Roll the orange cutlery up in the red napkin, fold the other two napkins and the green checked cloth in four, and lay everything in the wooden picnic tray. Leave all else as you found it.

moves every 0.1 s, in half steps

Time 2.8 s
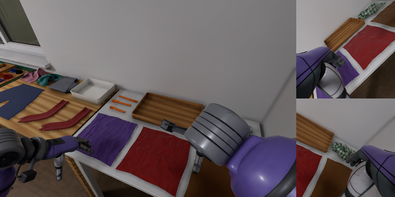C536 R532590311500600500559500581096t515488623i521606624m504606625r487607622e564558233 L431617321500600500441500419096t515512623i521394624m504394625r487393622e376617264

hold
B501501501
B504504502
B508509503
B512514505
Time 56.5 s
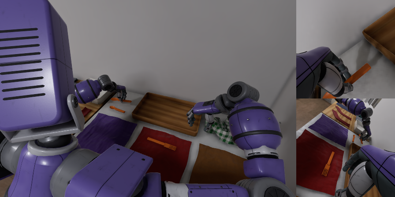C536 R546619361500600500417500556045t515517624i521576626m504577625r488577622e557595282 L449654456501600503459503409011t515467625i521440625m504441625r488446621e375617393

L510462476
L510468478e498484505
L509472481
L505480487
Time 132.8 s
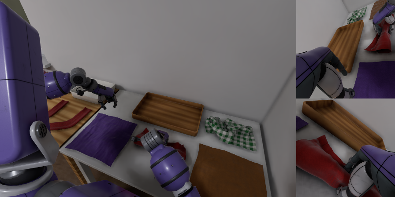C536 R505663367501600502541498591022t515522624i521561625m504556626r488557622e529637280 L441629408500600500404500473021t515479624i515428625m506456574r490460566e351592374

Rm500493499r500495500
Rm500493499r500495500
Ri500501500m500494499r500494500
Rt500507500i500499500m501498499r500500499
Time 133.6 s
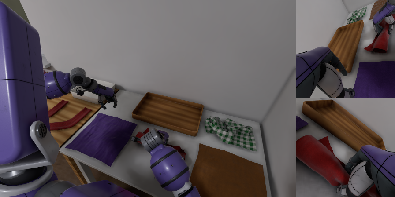C536 R505663367501600502541498591016t517525624i521559624m504554626r487551622e529637280 L441629408500600500404500473021t515479624i515428625m506456574r490460566e351592374

Rt499508499i500498500m500494498r500499500
Rt498507499i500499500m501494498
Rt498508499i500498500m501493498r500498500
hold
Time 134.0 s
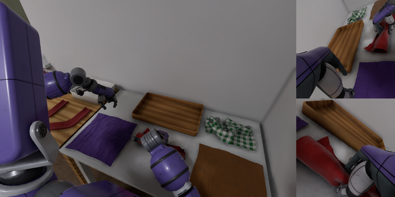C536 R505663367501600502541498591017t517525625i521559625m503553627r487551622e529637280 L441629408500600500404500473021t515479624i515428625m506456574r490460566e351592374

Rt499509498
Rt499511498i500496499m501492497r500498499
Rt499513498i500495499
Rt499511498i500496499
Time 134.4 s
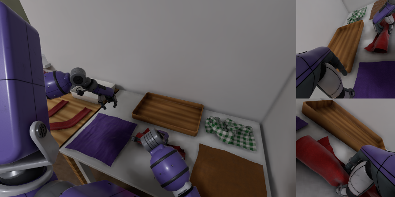C536 R505663367501600502541498591017t517524625i521559625m503553628r487549622e529637280 L441629408500600500404500473021t515479624i515428625m506456574r490460566e351592374

Rt498511498i500497499r500498500
Rt498512498i500496499m501492497
Rt499514497i500495499m501491496
Rt499515496r501498499
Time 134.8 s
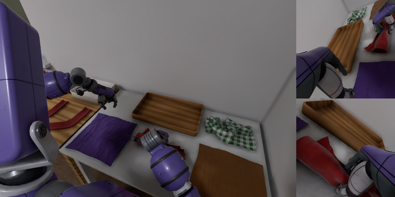C536 R505663367501600502541498591017t517524625i521558625m504552628r487549622e529637280 L441629408500600500404500473021t515479624i515428625m506456574r490460566e351592374

Rt499517496i499494498
Rt499519496i499493498m501490496
Rt499519495
hold
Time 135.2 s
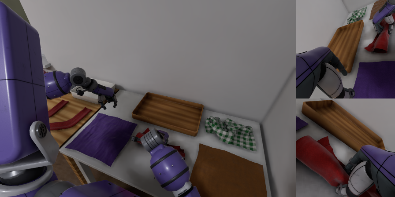C536 R505663367501600502541498591016t518524625i520558625m504552628r487549622e529637280 L441629408500600500404500473021t515479624i515428625m506456574r490460566e351592374

Ri500492497
hold
hold
hold
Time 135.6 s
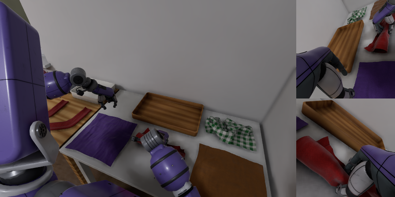C536 R505663367501600502541498591016t518524625i521557625m504552628r487549622e529637280 L441629408500600500404500473021t515479624i515428625m506456574r490460566e351592374

hold
R500502500500500500500
hold
hold
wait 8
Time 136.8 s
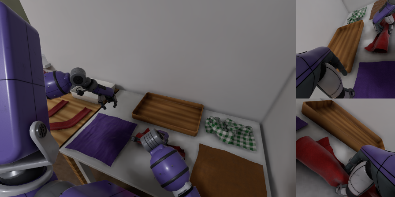C536 R505663367501600502542497591015t518524625i521557625m504551628r487549622e529637280 L441629408500600500404500473021t515479624i515428625m506456574r490460566e351592374

Ri500493498
hold
hold
R500498500
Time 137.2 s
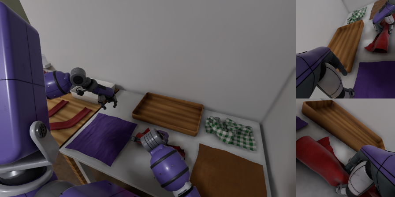C536 R505663367501600502541497591015t518524625i521557625m504551628r487549622e529637280 L441629408500600500404500473021t515479624i515428625m506456574r490460566e351592374

R500494500
R500492500500498500500
R498488501
R500486500500498500500
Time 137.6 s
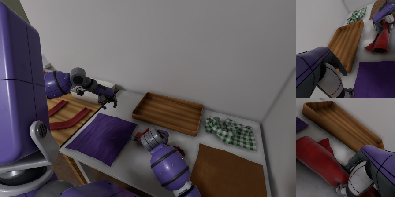C536 R505661367501600502541498591015t518524625i521558625m504551628r487549622e530636280 L441629408500600500404500473021t515479624i515428625m506456574r490460566e351592374

R500486500500496500500
R500486500
R498482501500496500500
R499480503
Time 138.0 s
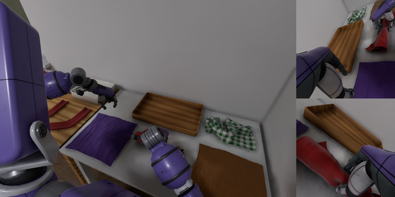C536 R505658367501600502538498592015t518524625i521558625m504551628r487549622e530635281 L441629408500600500404500473021t515479624i515428625m506456574r490460566e351592374

R501478502498496501500
R499476503498494501500
R499476503498494501500
R499474503500494500500
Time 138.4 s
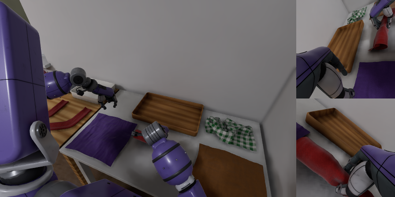C536 R505653367501600501535499594015t518524625i521558625m504551628r487549622e531633283 L441629408500600500404500473021t515479624i515428625m506456574r490460566e351592374

R499474503498494501500
R500474504498494501500
R500474504
R499478503498496501500
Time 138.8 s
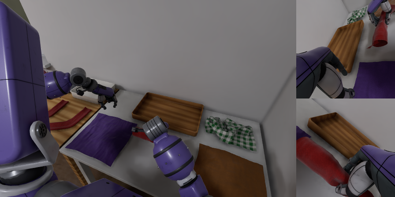C536 R504648368500600500531499595015t518524625i521558625m504551628r487549622e532631286 L441629408500600500404500473021t515479624i515428625m506456574r490460566e351592374

R499482503498496501500
R499486503500496500500
R501490502
R500494500
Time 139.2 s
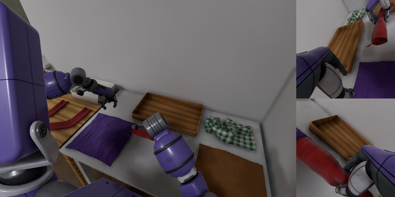C536 R504645369500600500529500596015t518524625i521558625m504551628r487549622e532630287 L441629408500600500404500473021t515479624i515428625m506456574r490460566e351592374

hold
hold
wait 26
B501500500
B507504500
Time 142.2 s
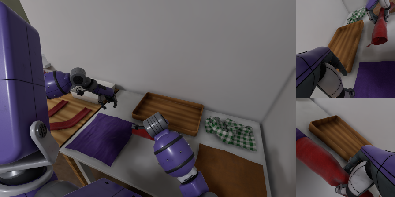C536 R504644369500600500529500596015t518524625i521558625m504551628r487549622e533629287 L441629408500600500404500473021t515479624i515428625m506456574r490460566e351592374

B519510500
R500502504498500501500 L498502505 B533517500
B544523500
B548525500
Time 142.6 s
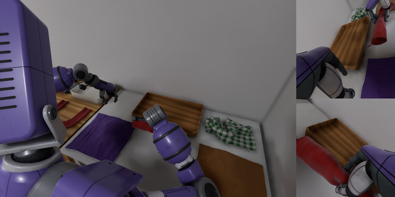C536 R504644382500600500529500596015t518524625i521558625m504551628r487549622e532629301 L440629422500600500404500473021t515479624i515428625m506456574r490460566e350592388

B547524500
B538520500
B526514500
B511506500
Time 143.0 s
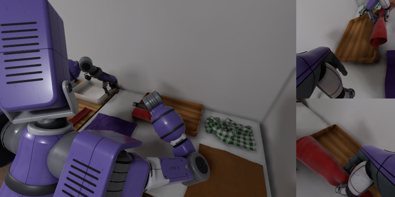C536 R502645402500600499529501596015t518524625i521558625m504551628r487549622e531629320 L439630442500600500404500473021t515479624i515428625m506456574r490460566e349592407

hold
hold
hold
hold
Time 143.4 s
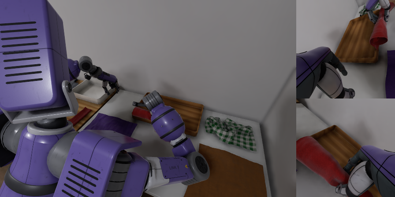C536 R502644402500600500529500596015t518524625i521558625m504551628r487549622e531629321 L439629441500600500404500473021t515479624i515428625m506456574r490460566e349592407

hold
hold
hold
hold
hold
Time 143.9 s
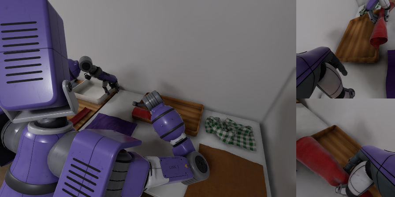C536 R502644402500600500529500596015t518524625i521558625m504551628r487549622e531629321 L439629442500600500404500473021t515479624i515428625m506456574r490460566e349592407

hold
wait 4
R501500502498500501500
R503498503496498502500
R505498507493498505500
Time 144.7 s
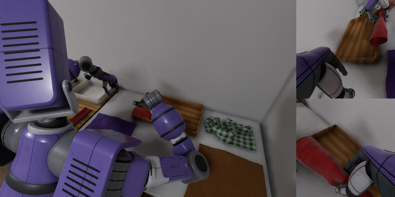C536 R503644402499600498528502596015t518524625i521558625m504551628r487549622e531629321 L439629442500600500404500473021t515479624i515428625m506456574r490460566e349592407

R508496510488498507500
R512496512484496509500
R512496514482496510500
R515494515481496512500
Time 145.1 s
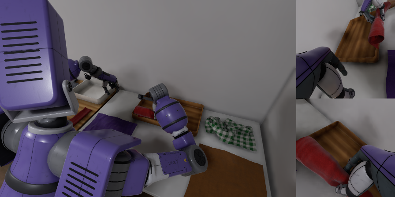C536 R505643405492599486525516596015t518525625i521558625m504551628r487549622e530627326 L439629442500600500404500473021t515479624i515428625m506456574r490460566e349592407

R515494515479496513500
R515496515479496511500
R514496518478496509500
R514496518478496509500
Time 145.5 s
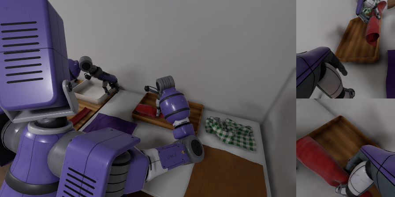C536 R508642408484594470520533592015t518525625i521558625m504551628r487549622e529622334 L439629442500600500404500473021t515479624i515428625m506456574r490460566e349592407

R513496516479498511500e497468534
R515496515479498511500e502458532
R515496515480498509500e501456532
R513496516480498509500e495456535
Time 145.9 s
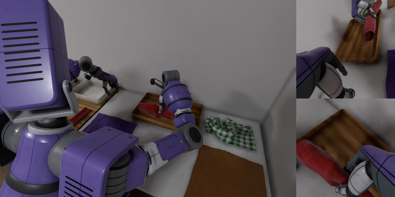C536 R511641410478586454515549586015t518525625i521558625m504551628r487549622e528614341 L439629442500600500404500473021t515479624i515428625m506456574r490460566e349592407

R513496516482498508500e489464535
R512496514483498507500
R508498510487498505500
R505498507491500504500
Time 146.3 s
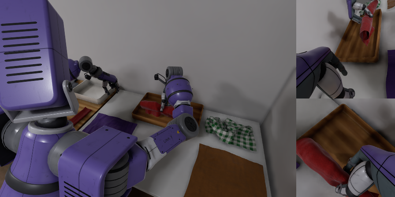C536 R513641413474579444511560580015t518525625i521558625m504551628r487549622e525608348 L439629442500600500404500473021t515479624i515428625m506456574r490460566e349592407

R503498503494500500500e497484508
R501500502
hold
hold
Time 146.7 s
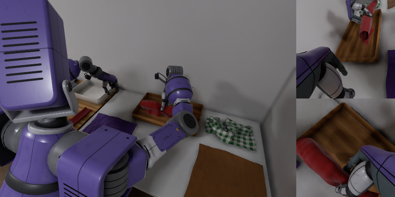C536 R513640413474578443511561578015t518525625i521558625m504551628r487549622e525606350 L439629442500600500404500473021t515479624i515428625m506456574r490460566e349592407

hold
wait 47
R500502500
R501504502
R503508503
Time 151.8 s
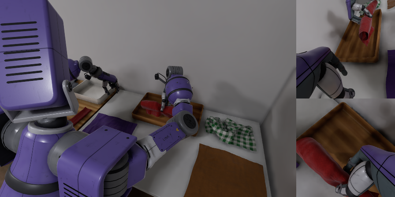C536 R513641413474578443511561578015t518525625i521558625m504551628r487549622e525606349 L439629442500600500404500473021t515479624i515428625m506456574r490460566e349592407

R502510504
R502514506502500499500
R503518507
R503518507502500499500
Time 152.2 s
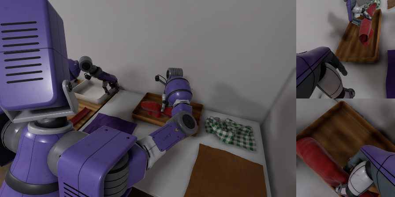C536 R514644414475579444511560579015t518525625i521558625m504551628r487549622e524607350 L439629442500600500404500473021t515479624i515428625m506456574r490460566e349592407

R504518509
R506518510504500498500
R507516512
R505514513504500498500
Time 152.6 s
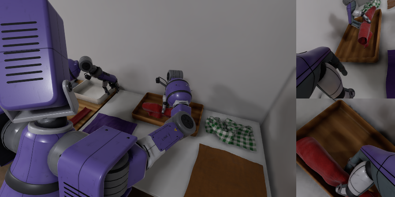C536 R515648417475580445512559580015t518525625i521558625m504551628r487549622e523608351 L439629442500600500404500473021t515479624i515428625m506456574r490460566e349592407

R504512516506500498500
R507512517506500498500
R509512516506500498500
R509512516506500498500
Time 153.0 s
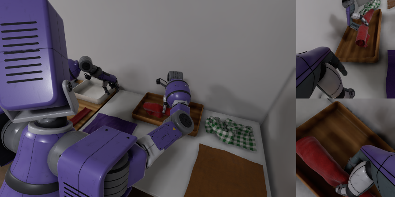C536 R517651420477582448513555582015t518525625i521558625m504551628r487549622e522608352 L439629442500600500404500473021t515479624i515428625m506456574r490460566e349592407

R506512515506500498500
R506512515506500498500
R506512515506500498500
R507512517506500498500
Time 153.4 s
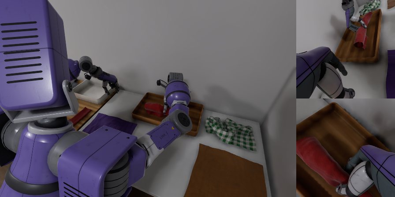C536 R518654424478585452513552584015t518525625i521558625m504551628r487549622e520608353 L439629442500600500404500473021t515479624i515428625m506456574r490460566e349592407

R507512517506500498500
R507510517506500498500
R506510515507500497500
R506508515509500496500
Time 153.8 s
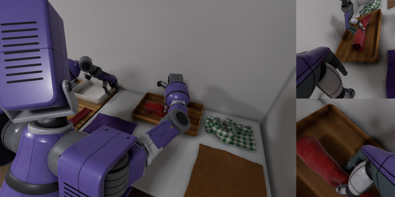C536 R520656427480587456514547587014t518525625i521558625m504551628r487549622e519608354 L439629442500600500404500473021t515479624i515428625m506456574r490460566e349592407

R508506514511500495500
R506504515511500495500
R505504513513500495500
R506504515515500494500
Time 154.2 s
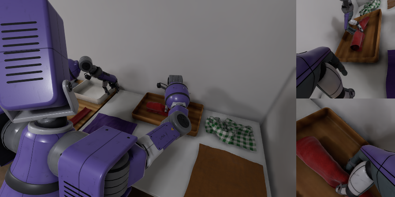C536 R521657431483592464516539591014t518525625i521558625m504551628r487549622e520610353 L439629442500600500404500473021t515479624i515428625m506456574r490460566e349592407

R508504514515500494500
R507502512515500494500
R505502513513500495500
R505504513513502495500
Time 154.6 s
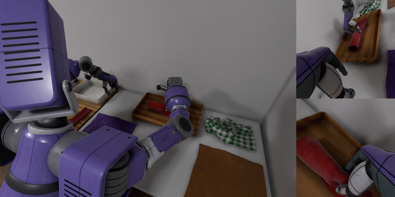C536 R523658434487596473517528594014t518525625i521558625m504551628r487549622e521612350 L439629442500600500404500473021t515479624i515428625m506456574r490460566e349592407

R505504513515502494500
R505504513514500492500
R506502515512500493500
R506502515511500495500
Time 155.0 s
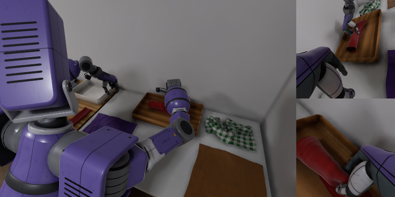C536 R524659437492598482519519596014t518525625i521558625m504551628r487549622e522614348 L439629442500600500404500473021t515479624i515428625m506456574r490460566e349592407

R505502513511500495500
R505502513511500495500
R506500515511500495500
R508500514509500496500
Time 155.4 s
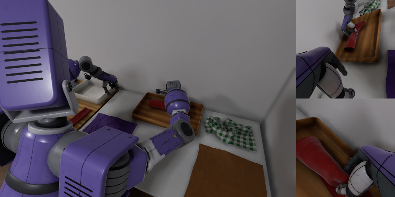C536 R526659440495599490520511597014t518525625i521557625m504551628r487549622e522616347 L439629442500600500404500473021t515479624i515428625m506456574r490460566e349592407

R506500515509500496500
R506500515509500496500
R505500513509500496500e504498498
R505502511507500497500
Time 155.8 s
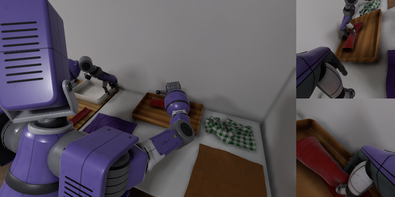C536 R527660444499600497520503598014t518525625i521557625m504551628r487549622e523616347 L439629442500600500404500473021t515479624i515428625m506456574r490460566e349592407

R504500509506500498500
R503500507504500498500
R503500503504500498500
R501500502
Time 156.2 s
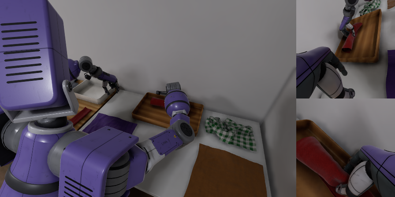C536 R528660445500600500520500598014t518525625i521557625m504551628r487549622e523616347 L439629442500600500404500473021t515479624i515428625m506456574r490460566e349592407

hold
R500500500
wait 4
R499500498
hold
hold
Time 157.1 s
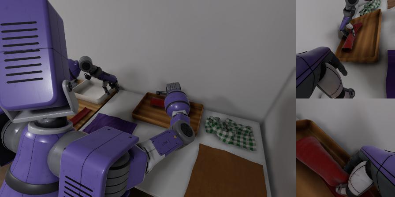C536 R528660445500600501520499598014t518525625i521557625m504551628r487549622e523616347 L439629442500600500404500473021t515479624i515428625m506456574r490460566e349592407

hold
hold
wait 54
R501500502504500498500
R501502502507500497500
